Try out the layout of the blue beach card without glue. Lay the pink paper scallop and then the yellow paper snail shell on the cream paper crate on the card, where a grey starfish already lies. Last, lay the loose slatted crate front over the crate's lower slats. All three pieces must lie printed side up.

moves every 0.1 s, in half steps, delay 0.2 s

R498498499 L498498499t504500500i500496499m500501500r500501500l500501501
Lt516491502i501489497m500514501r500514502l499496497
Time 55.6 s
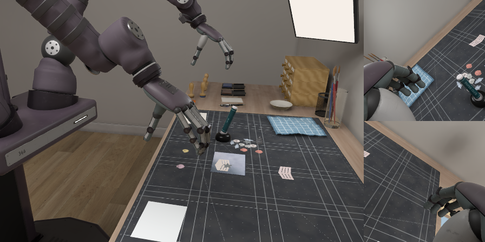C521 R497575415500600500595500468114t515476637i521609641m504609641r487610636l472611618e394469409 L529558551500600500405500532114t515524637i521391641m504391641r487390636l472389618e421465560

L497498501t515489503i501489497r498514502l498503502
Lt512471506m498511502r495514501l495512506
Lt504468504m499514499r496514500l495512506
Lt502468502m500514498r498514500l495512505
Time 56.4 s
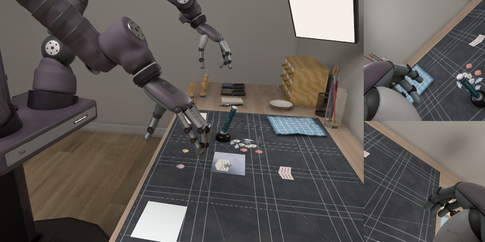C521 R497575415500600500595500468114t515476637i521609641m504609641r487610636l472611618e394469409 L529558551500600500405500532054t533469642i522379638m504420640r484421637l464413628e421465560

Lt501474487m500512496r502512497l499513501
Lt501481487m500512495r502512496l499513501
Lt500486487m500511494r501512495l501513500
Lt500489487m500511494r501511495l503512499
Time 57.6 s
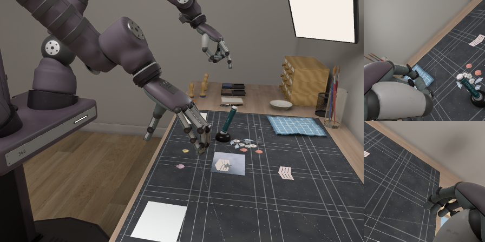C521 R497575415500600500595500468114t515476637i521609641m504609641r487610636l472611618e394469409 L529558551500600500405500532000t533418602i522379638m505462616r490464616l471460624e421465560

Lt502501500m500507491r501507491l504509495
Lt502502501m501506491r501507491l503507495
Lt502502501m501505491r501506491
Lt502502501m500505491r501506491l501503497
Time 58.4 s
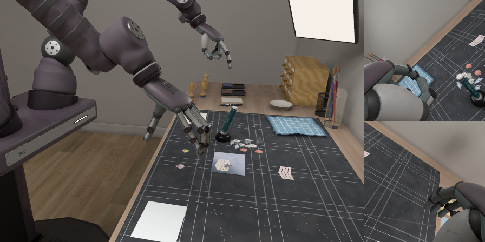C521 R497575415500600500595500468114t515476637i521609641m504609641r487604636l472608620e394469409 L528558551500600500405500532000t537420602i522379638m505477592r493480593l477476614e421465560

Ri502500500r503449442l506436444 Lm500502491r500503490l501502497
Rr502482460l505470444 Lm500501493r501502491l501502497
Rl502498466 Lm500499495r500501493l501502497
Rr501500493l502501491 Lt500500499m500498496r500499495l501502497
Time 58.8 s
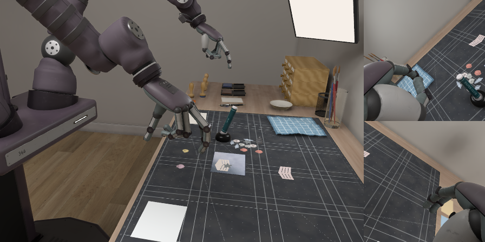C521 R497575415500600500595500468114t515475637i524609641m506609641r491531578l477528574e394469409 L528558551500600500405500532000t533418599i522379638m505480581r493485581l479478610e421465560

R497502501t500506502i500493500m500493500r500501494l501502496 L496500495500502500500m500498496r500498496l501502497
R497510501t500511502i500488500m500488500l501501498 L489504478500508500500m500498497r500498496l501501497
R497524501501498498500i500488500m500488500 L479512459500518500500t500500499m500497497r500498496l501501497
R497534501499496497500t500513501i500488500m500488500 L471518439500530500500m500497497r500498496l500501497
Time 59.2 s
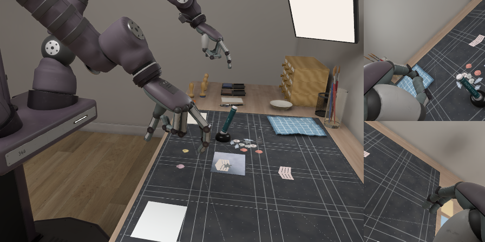C521 R497576415500600500595500468107t515481639i524603641m506603641r491532570l478531563e394469409 L528558551500600500406500533000t532418598i522379638m505477575r493483574l480481606e421465560

R499544502499494497500t500513500i500488500m500488500 L467526427500540500500m500497497r500498497l500501497
R499550504501492496500t500512500i500488500m500488500 L463532419500546500500t500500499m500497497r500498497l500501497
R500554507501492496500t500509500i500488500m501488500 L459540411500548500500m500497497r499497497l501501497
R502558511501492496500t500512500i500488500m501488500 L456548405498548499500m500497497r499497497l501501496
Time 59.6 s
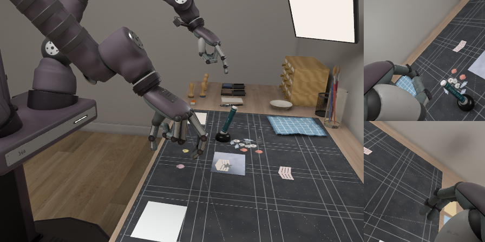C521 R498582416501600500596499470075t515497640i524587641m506588641r491532570l478531563e397471406 L524562540500600500413500550000t532418597i522379638m505473572r493480570l480482602e421465560

R504560515501494496500t500512500i500488500m500488500 L455556402498548499500t500500499m500497497r499497497l501501496
R508562520501494496500i500488500m500488500 L457566403498550499500m500497497r500497497l500501496
R510562524501494496500t500505500i500487500m500488500 L458574406500550500500r500497497l500501496
R511558530501492496500t500504500i500488500m500488500 L459584411500550500500t500500499r500497497l500501496
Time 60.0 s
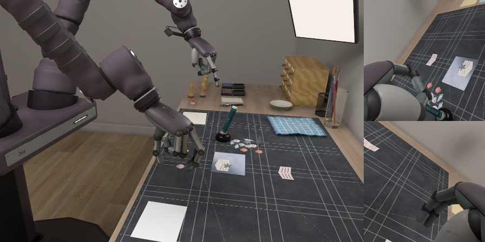C521 R498592418503600500597497474047t515510640i524572641m506573641r491532570l478531563e403477401 L517571525500600500430500571000t532419596i522379638m505469568r492476566l481483597e425466559

R515556535501492496500t500505500i500494500m500495500 L461592418499550502500r500497498l501501496
R517552538501492496500t500507500i500495500m500495500 L465600428499550502500r500497498l501500496
R520546542501494496500t500508500m500496500 L470604438500550500500r499497498l501500496
R521540543501494496500t500502499i500497499m500497499e543538500 L476606450498548499500t500500499l500500497
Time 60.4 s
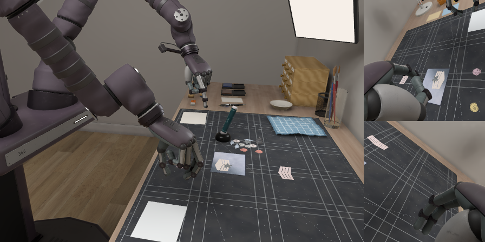C521 R501601423505600500597495478031t515516640i524561641m506563641r491532570l478531563e410484397 L511585512500600500452500588000t532419595i522379638m505468567r492472563l482484592e435471558

R520532545501494496500t501512497i499493497m500492497r500501498l500501497 L481604460498548499500l500500496
R520528545501492496500t500503499i500499499m500498499r500500501l500500499 L486600471498548499500l500500496
R520522542t500511499i499496499m500495499r500500498l500500498 L489594480500548500500l500500496
R519516537499494497500t499499502i500504502m500504502r500499501l500500502 L493584488500542500500l500500496
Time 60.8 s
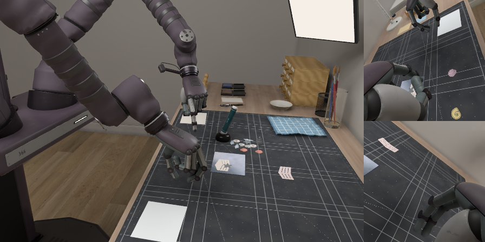C521 R505607430507600500598493482014t516526638i523555639m506555639r491533569l478532561e416490397 L508602505500600500477500597000t532419594i522379638m505468567r491471561l482484586e449481559

R514512533t500503500i500499500m499500500r500500499l499500500 L495570494500532500500t500500503l500500496
R510506521t500497501i501504501m500504501r500500502l500500502 L497546498498520499500l500500496
R504502512r500500501 L497524498l500499497
Ri500502501l500500501 Lt500500502l500499497
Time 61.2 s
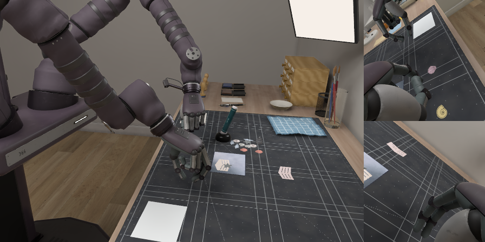C521 R508610435508600500598492484014t515528639i524557640m506557640r491532569l477532562e420493399 L508614503500600500497500600000t532419596i522379638m505468567r491471561l482484582e458491560

Ll500499497
Ll500499496
hold
Ll500499497
Ll500499497
Lt500500499l500499497
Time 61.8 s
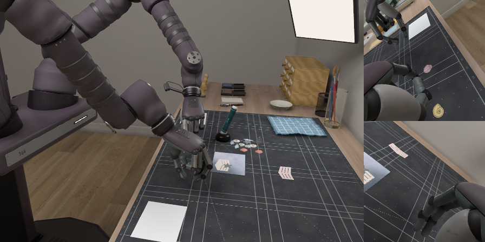C521 R508610436508600500598492484018t515526639i524559641m506559640r491532570l478532563e420494399 L508615503500600500498500600000t532419599i522379638m505468567r491470561l482482574e458492561

R496496499 Ll500499497
Ll500499497
Ll500499497
R498498499 Lt500500499l499499497
Ll499499497
Ll499498497
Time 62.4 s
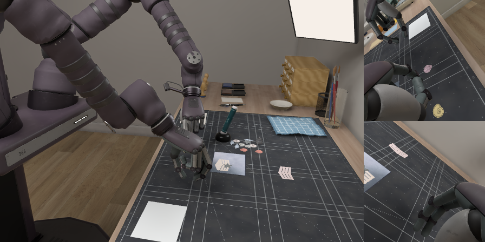C521 R508610435508600500598492484018t515526639i524559641m506559640r491532570l478532563e420493399 L508615503500600500498500600000t532419597i522379638m505468567r491470561l481480568e458492561

Lt500500499l500498497
L494500491l500498497
L488502475t500500499l500498497
L482508456l499498497
L477514441t500500499l499498497
L478520439l499498497
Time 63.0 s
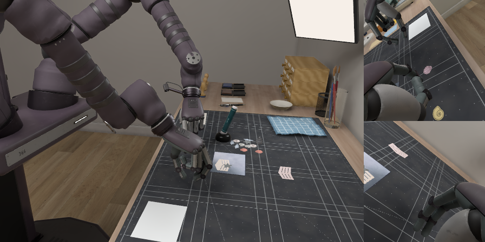C521 R508610435508600500598492484018t515526639i524559641m506559640r491532570l478532563e420493399 L506616500500600500498500600000t532419596i522379638m505468567r491470561l481477564e459492559

L481526446t500500499l500498497
L487526462l500498498
L490522479t500500499l500498498
L494516491l499498498
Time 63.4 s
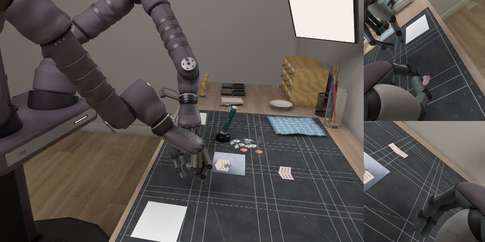C521 R508610435508600500598492484018t515526639i524559641m506559640r491532570l478532563e420493399 L504619492500600500498500600000t532419595i522379638m505468567r491470561l480474560e462494555

L497510498500500500500l499498498
L498506499t500500503l499498498
Ll499497498
Li500501499
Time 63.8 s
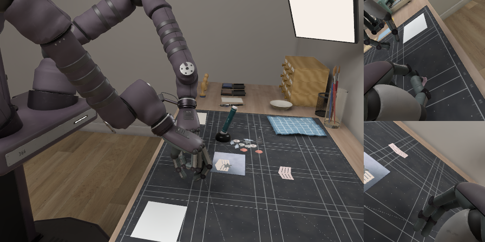C521 R508610435508600500598492484018t515526639i524559641m506559640r491532570l478532563e420493399 L503622490500600500498500600000t532419595i522379637m505468567r491470561l479472558e463495554

Lt500499501i500501499
Lt500499501
Li500501500
Li500502502
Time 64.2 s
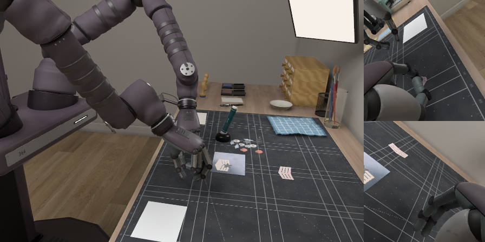C521 R508610435508600500598492484018t515526639i524559641m506559640r491532570l478532563e420493399 L503622490500600500498500600000t532418598i522379636m505468567r491470561l478469556e463495554

L489498502i500503502
L473500504i499505503
L454500507i500504503
L440500510i500504503
L431502513i501503502
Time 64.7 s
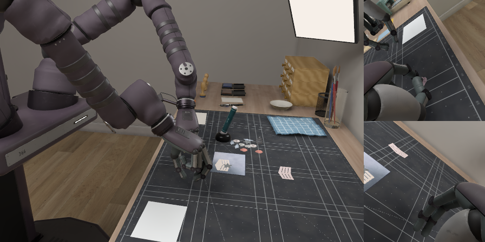C521 R508610435508600500598492484018t515526639i524559641m506559640r491532570l478532563e420493399 L500622491500600499498501600000t532418598i521380638m505468567r491470561l478469556e462495555

L424502511i502503500
L426502513i504498498
L434502511i505495496
L448500508t500500499
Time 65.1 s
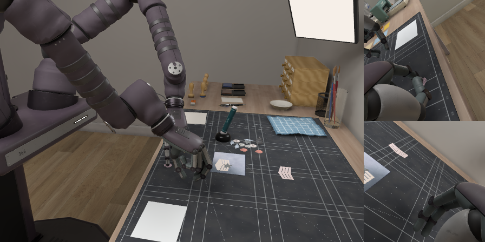C521 R508610435508600500598492484018t515526639i524559641m506559640r491532570l478532563e420493399 L490622492500600499498501600000t532418598i522380638m505468567r491470561l478469556e459492558

L465498505
L479496503i498502500
Li497504502
Li497504502
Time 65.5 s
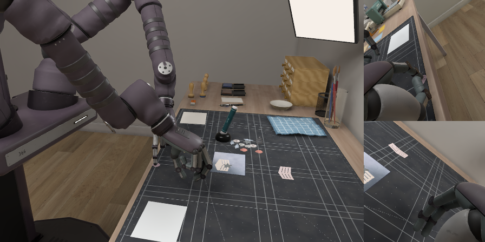C521 R508610435508600500598492484018t515526639i524559641m506559640r491532570l478532563e420493399 L483622494500600500498500600000t532418597i525376635m505468567r491470561l478469556e457490559

L497496501i498502502
L499494502
L499492502i499501501
L503482507
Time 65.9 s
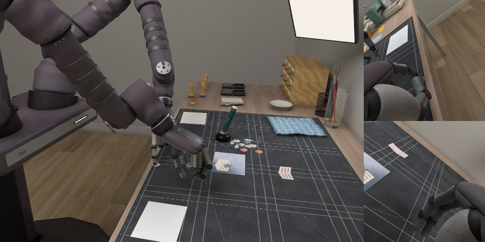C521 R508610435508600500598492484018t515526639i524559641m506559640r491532570l478532563e420493399 L483622494500600500498500600000t532418597i522379637m505468567r491470561l478469556e457490559

L512466515t500501499
R492498512 L527458535
R484498530 L542458555
R473500554 L558464575
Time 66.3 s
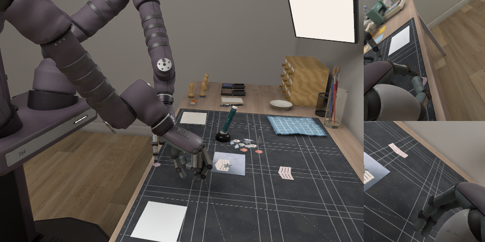C521 R508610436508600500598492484018t515526639i524559641m506559640r491532570l478532563e420493399 L485618496500600500498500600000t532419596i522380637m505468567r491470561l478469556e454487560

R464500570 L566474588
R455502583 L574482597t500500499
R449502593e520494538 L577488601
R444504597e521494543 L575494599
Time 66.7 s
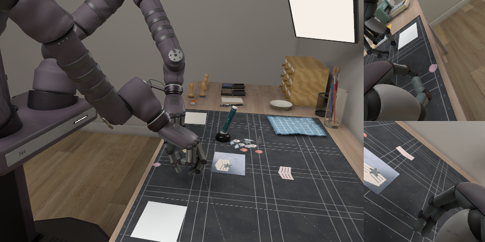C521 R503610445508600500598492484018t515526639i524559641m506559640r491532570l478532563e422493402 L495613508500600500498500600000t532419596i522380637m505468567r491470561l478469556e451486566

R438506598e523496545 L571496594t500500499
R435510591e523500545 L564498587
R434510583e522502539 L556500574t500500499
R432514568e519504532 L539500556
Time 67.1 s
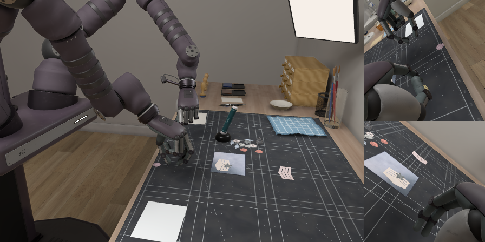C521 R494611461508600500598492484018t515526639i524559641m506559640r491532570l478532563e425492409 L506612523500600500498500600000t532419595i522380637m505468567r491470561l478469556e452490571

R433516551e516506526 L524500533t500500503
R447512532e512506515
R467506516e507504507
Re503502502
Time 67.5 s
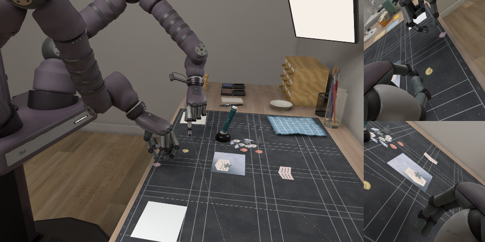C521 R484613470508600500598492484018t515526639i524559641m506559640r491532570l478532563e428493413 L512613531500600500498500600000t532419597i522380637m505468567r491470561l478469556e453493573

Lt500499501
hold
hold
R510484482
R522470464
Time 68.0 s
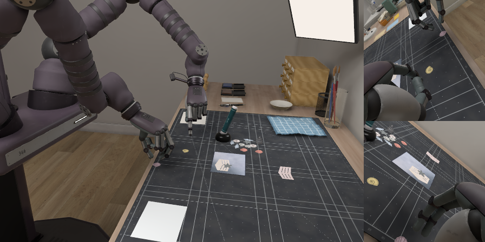C521 R482614471508600500598492484018t515526639i524559641m506559640r491532570l478532563e428493414 L512613531500600500498500600000t532418598i522380637m505468567r491470561l478469556e453493573

R541464436501500498500
R556470415 L495496497
R568480396e468492454 L482494483
R575488389 L469494467
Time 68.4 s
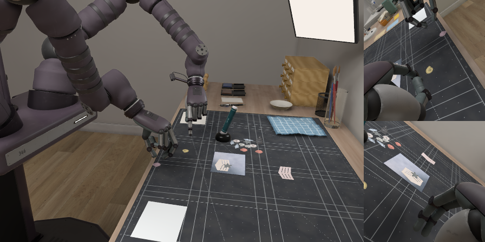C521 R488609463509600500598492484018t515526639i524559641m506559640r491532570l478532563e424490409 L512613531500600500498500600000t532418598i522380637m505468567r491470561l478469556e453493573

R575494386 L452492450t500500499
R573498390 L439492437
R566502400 L430492428
R556502415 L425494425
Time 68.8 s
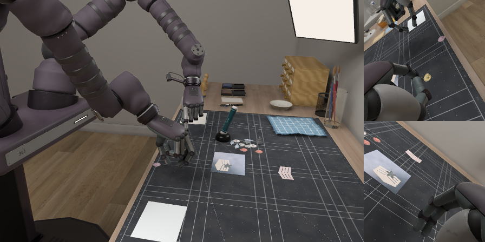C521 R500608446508600500598492484018t515526639i524559641m506559640r491532570l478532563e420491402 L506612524500600500498500600000t532418598i522380637m505468567r491470561l478469556e451490572

R537502443 L424498424
L426502428
L436510437t500500499
L449516451
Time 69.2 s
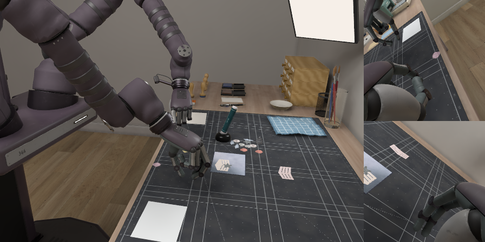C521 R507609435508600501598492484018t515526639i524559641m506559640r491532570l478532563e420493398 L495612513500600500498500600000t532418597i522380637m505468567r491470561l478469556e449485568

R498498499 L466516467
hold
hold
hold
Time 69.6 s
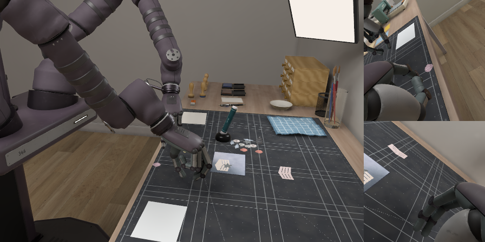C521 R508609435509600501598491484018t515526639i524559641m506559640r491532570l478532563e420493398 L488614506500600500498500600000t532418596i522380637m505468567r491470561l478469556e450485566

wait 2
L494502481t500501499
L488506465
L481512446
L480518438
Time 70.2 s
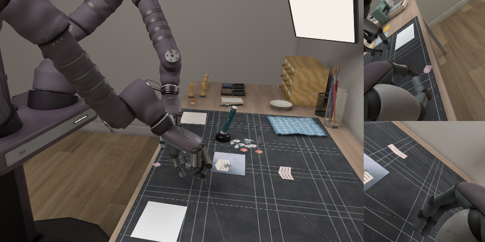C521 R507609435509600501598491484018t515526639i524559641m506559640r491532570l478532563e420493398 L488615505500600500498500600000t532418596i522380637m505468567r491470561l478469556e451486565

L480526440
L482530452t500500499
L488528468
L492520483
